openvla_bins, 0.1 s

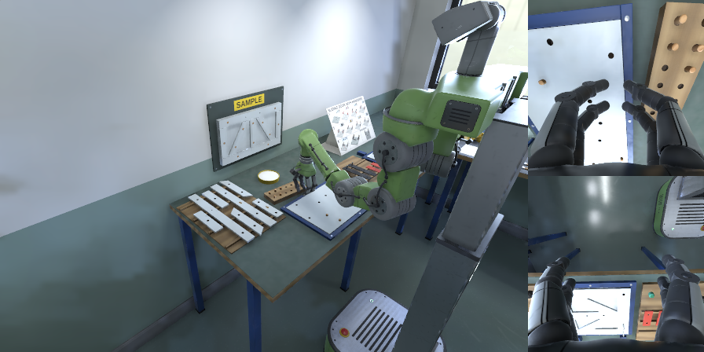R 914 -87 1472, 0 86 51, -73 35 -59, 126, tips 18 -74 147, 18 74 147, -18 74 147, -18 -74 147. L 186 65 1334, 1 87 50, -60 -40 70, 19, tips 18 17 147, 18 -18 147, -18 -17 147, -18 17 146. Base. Camera 809, 0 -86 -51

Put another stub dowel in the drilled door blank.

128 128 128 128 128 128 255 128 128 128 128 128 128 128 128 128 128 128 128 116 122 139 128 128 128 39 128 128 128 128 128 128 128 128 128 128 128 128 128 128 128
